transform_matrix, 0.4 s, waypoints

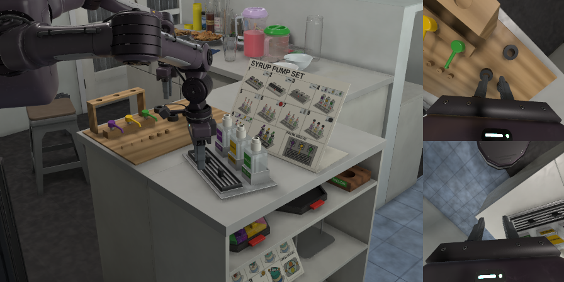R 490 -155 159, 0 0 -100, 4 100 0, 40. L 493 527 105, -1 0 -100, 45 90 0, 25. Base. Camera 280 -1323 783, 18 88 -43, 98 -21 -1
right matrix: -0.999 0.039 0.001 0.490 0.039 0.999 -0.002 -0.155 -0.001 -0.002 -1.000 0.159; gripper: 0.040
left matrix: -0.895 0.446 -0.008 0.493 0.446 0.895 0.002 0.527 0.008 -0.002 -1.000 0.105; gripper: 0.025
base: 0.000 0.000 0.000

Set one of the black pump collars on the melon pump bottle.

right matrix: -0.999 0.039 0.001 0.491 0.039 0.999 -0.002 -0.155 -0.001 -0.001 -1.000 0.159
left matrix: -0.861 0.508 -0.005 0.464 0.508 0.861 0.003 0.596 0.006 0.000 -1.000 0.087
